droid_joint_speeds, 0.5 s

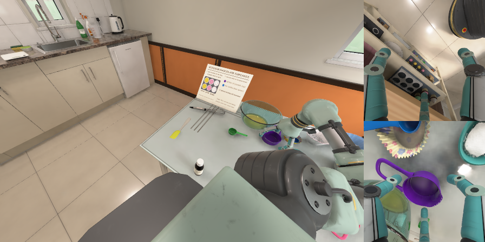R joints 123 140 -100 106 109 -116 -93, 79 -676 33, 21 -11 -97, -11 99 -13, 103, tips 0 -60 146, 52 30 147, -52 30 147. L joints 93 132 -82 114 -131 124 -152, 66 622 140, 0 0 -100, -1 -100 0, 142, tips 0 82 147, 71 -41 147, -71 -41 147. Torso joints 270. Base. Head -40 45. Camera 82 -53 549, 54 -46 -70, -64 -77 0

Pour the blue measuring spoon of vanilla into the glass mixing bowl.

[-0.41, -0.04, 0.43, 0.08, 0.41, -0.11, 0.25, 0.31, 0.000, 0.010, 0.000, -0.005, -0.002, 0.000, 0.009, -0.004, 0.000, 0.00, 0.00, 0.00, 0.00, 0.00, 0.00, 0.00, 0.00, 0.000, 0.000, 0.000, 0.000, 0.000, 0.000, 0.000, 0.000, 0.000, -0.001, 0.000, 0.000, 0.000, 0.00, 0.00]
